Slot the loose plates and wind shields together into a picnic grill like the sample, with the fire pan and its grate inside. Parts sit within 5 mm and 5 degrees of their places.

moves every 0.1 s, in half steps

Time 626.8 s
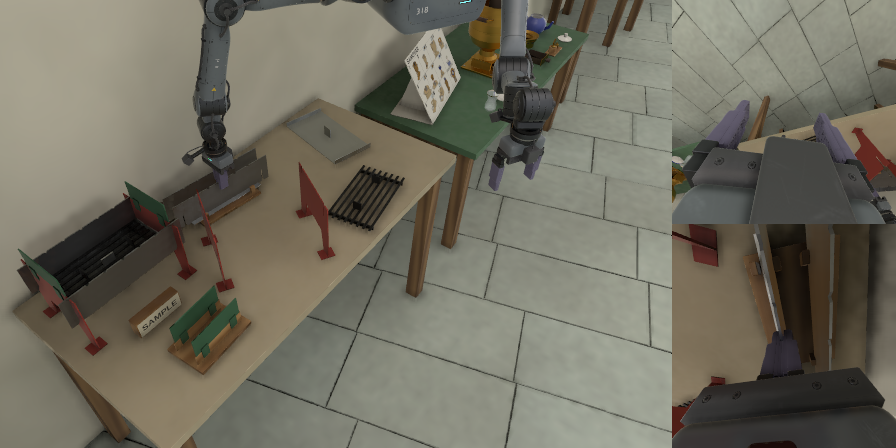C545 R414776568500600500429499570003e434633569 L609720507500600500408500460094e622695590

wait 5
R497498503
hold
hold
hold
R499484502
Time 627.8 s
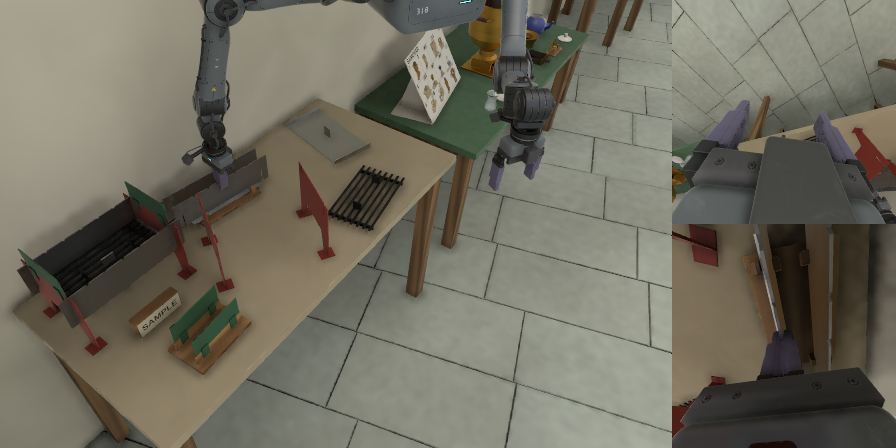C545 R413776568500600500429500570003e434633569 L609720507500600500408500460094e622695590

R499468502
R496448499
R494430498e496434528
R494406498
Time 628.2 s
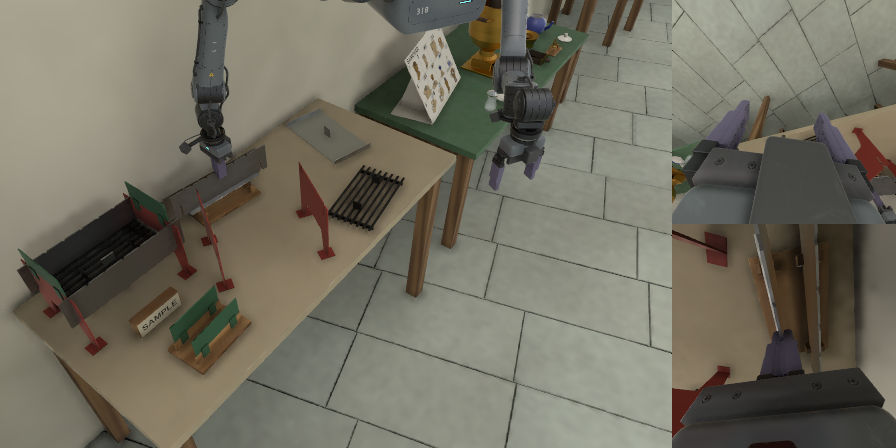C545 R413764569499600501429499570003e434623572 L609720507500600500408500460094e622695590

R498392499
R501388496500502500500
R504390493500504500500
R511392484498506499500
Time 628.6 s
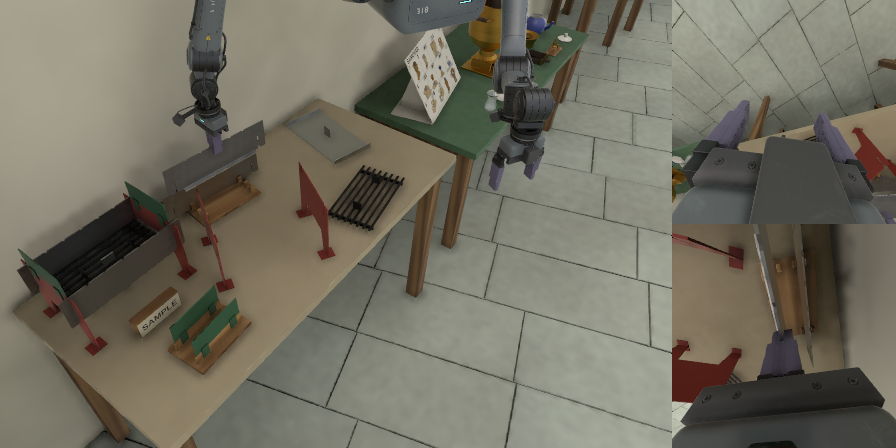C545 R414743568499600501430499571003e437601580 L609720507500600500408500460094e622695591

R524398475498510499500
R541414457500516500500
R555436443500522500500
R567466432498526499500e510484507
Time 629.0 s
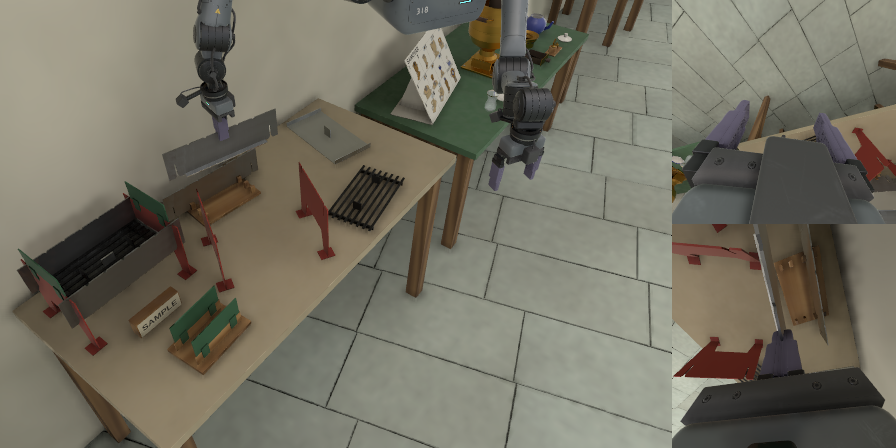C545 R424724558499600501441498581003e445586585 L609720507500600500408500460094e622695591

R572490427498528499500
R573510431498526499500
R563520437500522500500
R544518454501516498500
